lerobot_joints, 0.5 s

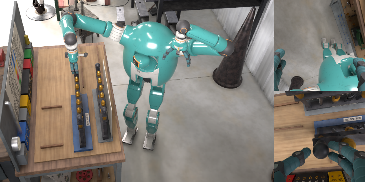R joints 120 91 -88 98 -65 102 -169, 416 -367 1150, -5 1 -100, 93 38 -4, 33, tips 0 -25 145, 12 25 147, -12 25 147. L joints 132 80 -64 112 -42 113 -15, 276 208 1276, 0 0 -100, 0 -100 0, 126, tips 0 75 145, 12 -74 147, -12 -74 147. Torso joints 473. Base. Camera 1637 293 2446, -66 -15 -73, -28 96 6
{"right_j1.pos": 119.5, "right_j2.pos": 90.6, "right_j3.pos": -88.3, "right_j4.pos": 97.5, "right_j5.pos": -64.6, "right_j6.pos": 102.3, "right_j7.pos": -169.1, "right_grip.pos": 26, "right_thumb_x.pos": 0.0, "right_thumb_y.pos": -25.2, "right_thumb_z.pos": 145.0, "right_index_x.pos": 11.5, "right_index_y.pos": 25.1, "right_index_z.pos": 146.8, "right_middle_x.pos": -11.5, "right_middle_y.pos": 24.8, "right_middle_z.pos": 146.5, "left_j1.pos": 131.9, "left_j2.pos": 80.0, "left_j3.pos": -64.4, "left_j4.pos": 112.3, "left_j5.pos": -41.8, "left_j6.pos": 113.4, "left_j7.pos": -14.8, "left_grip.pos": 100, "left_thumb_x.pos": 0.0, "left_thumb_y.pos": 75.1, "left_thumb_z.pos": 145.4, "left_index_x.pos": 11.5, "left_index_y.pos": -74.0, "left_index_z.pos": 146.6, "left_middle_x.pos": -11.5, "left_middle_y.pos": -74.0, "left_middle_z.pos": 146.6, "t1.pos": 473.0, "forward.pos": 0.0, "left.pos": 0.0, "turn_left.pos": 0.0}

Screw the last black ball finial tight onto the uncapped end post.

{"right_j1.pos": 119.5, "right_j2.pos": 90.9, "right_j3.pos": -88.3, "right_j4.pos": 97.8, "right_j5.pos": -64.3, "right_j6.pos": 101.9, "right_j7.pos": -160.5, "right_grip.pos": 8, "right_thumb_x.pos": 0.0, "right_thumb_y.pos": -10.9, "right_thumb_z.pos": 141.8, "right_index_x.pos": 11.5, "right_index_y.pos": 12.8, "right_index_z.pos": 144.1, "right_middle_x.pos": -11.5, "right_middle_y.pos": 13.1, "right_middle_z.pos": 143.9, "left_j1.pos": 131.9, "left_j2.pos": 79.9, "left_j3.pos": -64.4, "left_j4.pos": 112.4, "left_j5.pos": -41.8, "left_j6.pos": 113.4, "left_j7.pos": -14.7, "left_grip.pos": 100, "left_thumb_x.pos": 0.0, "left_thumb_y.pos": 75.1, "left_thumb_z.pos": 145.4, "left_index_x.pos": 11.5, "left_index_y.pos": -74.0, "left_index_z.pos": 146.6, "left_middle_x.pos": -11.5, "left_middle_y.pos": -74.0, "left_middle_z.pos": 146.6, "t1.pos": 473.0, "forward.pos": 0.1, "left.pos": 0.1, "turn_left.pos": 0.0}
